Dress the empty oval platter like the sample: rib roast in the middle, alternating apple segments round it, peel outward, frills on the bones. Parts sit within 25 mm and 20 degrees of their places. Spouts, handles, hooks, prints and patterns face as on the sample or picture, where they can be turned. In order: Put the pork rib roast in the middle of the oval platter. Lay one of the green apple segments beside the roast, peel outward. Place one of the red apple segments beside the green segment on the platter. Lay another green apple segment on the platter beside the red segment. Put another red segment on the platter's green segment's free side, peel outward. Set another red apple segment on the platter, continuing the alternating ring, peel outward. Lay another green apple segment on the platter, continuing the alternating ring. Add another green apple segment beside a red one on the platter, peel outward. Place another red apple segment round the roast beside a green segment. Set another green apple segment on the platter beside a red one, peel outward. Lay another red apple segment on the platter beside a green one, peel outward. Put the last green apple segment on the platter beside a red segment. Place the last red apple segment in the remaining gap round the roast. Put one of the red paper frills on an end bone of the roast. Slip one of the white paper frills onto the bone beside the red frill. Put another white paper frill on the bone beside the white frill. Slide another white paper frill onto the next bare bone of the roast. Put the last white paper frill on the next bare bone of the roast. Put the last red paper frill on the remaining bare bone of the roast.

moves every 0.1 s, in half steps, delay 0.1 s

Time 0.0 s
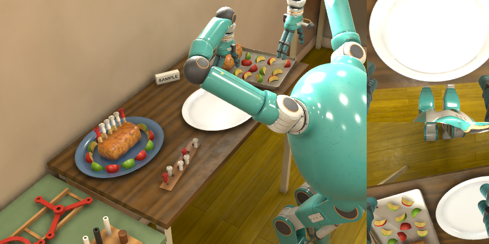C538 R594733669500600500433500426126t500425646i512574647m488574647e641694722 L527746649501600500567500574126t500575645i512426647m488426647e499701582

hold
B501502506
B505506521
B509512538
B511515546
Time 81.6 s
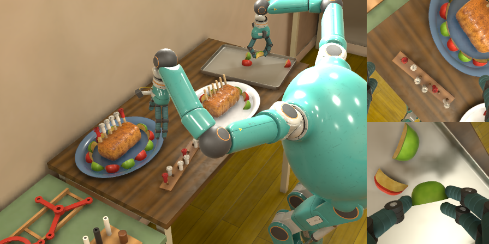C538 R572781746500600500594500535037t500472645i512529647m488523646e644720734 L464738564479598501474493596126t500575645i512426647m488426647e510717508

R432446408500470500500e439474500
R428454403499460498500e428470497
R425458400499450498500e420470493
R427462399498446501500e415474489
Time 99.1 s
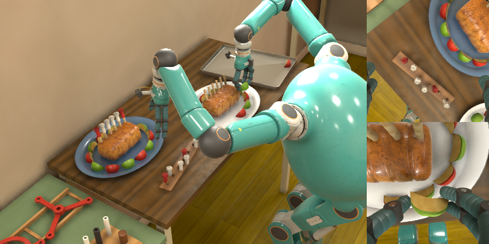C538 R543773660500600501565499576039t500471646i512524646m488530647e586704714 L464738564479598501474494596126t500575645i512426647m488426647e510717508

R455532388500524500500e411500415
R451552417498516501500e426518429
R452566448498508501500t500506499i500499500m500493499
R468564477
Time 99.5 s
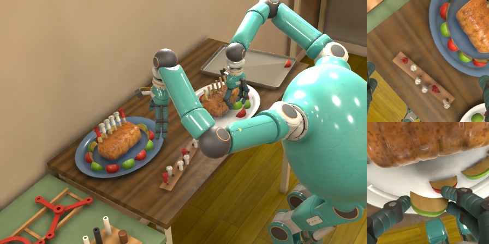C538 R533782639501600501576499565039t500471646i512524646m488530647e569707698 L464738563479598501474494596126t500575645i512426647m488426647e510717508

R482552495t500507498i500498499m500492498
R492536502t500505499i500499500m500492499
R498518501t500503499i500501500m500495499
R500508500t500501500i500501500m500498500
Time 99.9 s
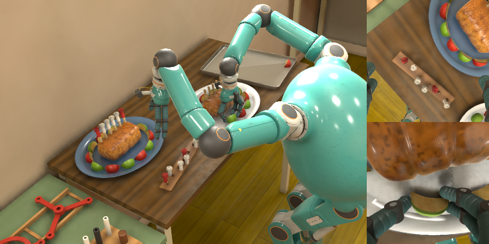C538 R529792637501600500576499565038t500472645i512523646m488530647e566712697 L464738564479598501474493596126t500575645i512426647m488426647e510717508

Rt500499500i500501500m500501500
Rt500498500i500502500m500502500
Rt500497500i500504500m500503500
Rt500497500
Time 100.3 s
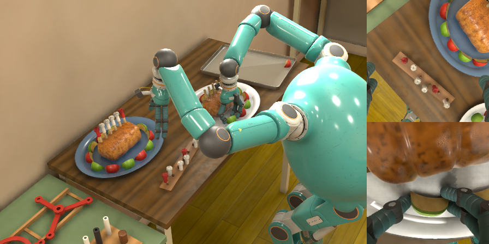C538 R529792637501600500576499565041t500470645i512524646m488532647e566712697 L464738564479598501474493596126t500575645i512426647m488426647e510717508

Rt500498500
hold
Ri500503500m500499499
R500498500i500503500m500498499
R500492500i500503501
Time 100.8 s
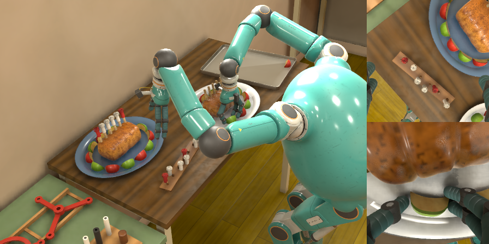C538 R529792637501600500576499565046t500467645i512529646m488532647e566712697 L464738564479598501474493596126t500575645i512426647m488426647e510717508

R504478501
R514460504m500499500
R531452518500502500500t500498500i500503500m500501500
R551460551500508500500i500502500
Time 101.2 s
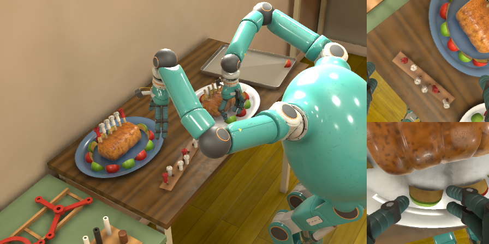C538 R533785639501600500576499565047t500467645i512531647m488532646e570708699 L464738563479598501474493596126t500575645i512426647m488426647e510717508

R567470580500520500500e579472572
R576480598500542500500e598476580
R578486603500562500500e612482578
R578488608502576499500e623490573
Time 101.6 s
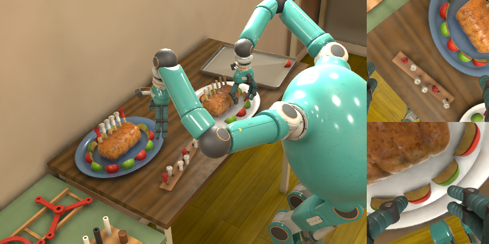C538 R548780658500600500592500540050t500466645i512533647m488533646e591703716 L464738564479598501474493596126t500575645i512426647m488426647e510717508

R576490610502586499500e631500564
R574492611502588499500e637510556
R574492609499588498500e639520543
R574492611499588498500e644530533
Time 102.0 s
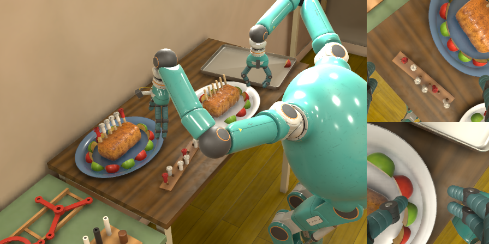C538 R565778682500600499597500476050t500466645i512533647m488533646e621705729 L464738564479598501474493596126t500575645i512426647m488426647e510717508

R574494611502588499500
R572496612502588499500
R573498613502588499500
R570498612501588497500
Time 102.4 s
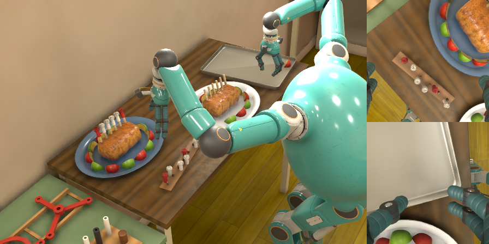C538 R581777706499600499562500421050t500466645i512533647m488533646e651716731 L464738564479598501474493596126t500575645i512426647m488426647e510717508

R570498612501588497500
R571500614502588499500
R567502609502586499500e569542474
R562506598502582499500e550536478
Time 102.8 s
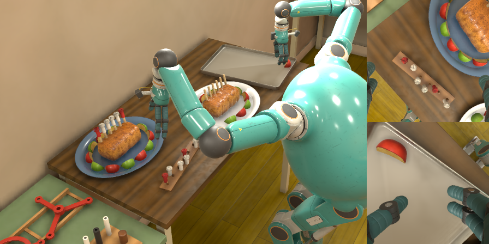C538 R597778730499600499500499400050t500466645i512533647m488533646e670726726 L464738564479598501474493596126t500575645i512426647m488426647e510717508

R548510579502568499500
R530516549502546499500
R513516523502528499500
R503508510
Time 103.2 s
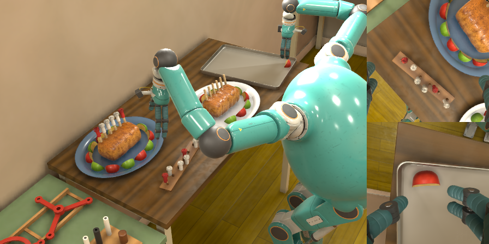C538 R604781742499600499463499407050t500466645i512533647m488533646e676729723 L464738564479598501474493596126t500575645i512426647m488426647e510717508

hold
hold
R499500498
R499502496500502500500
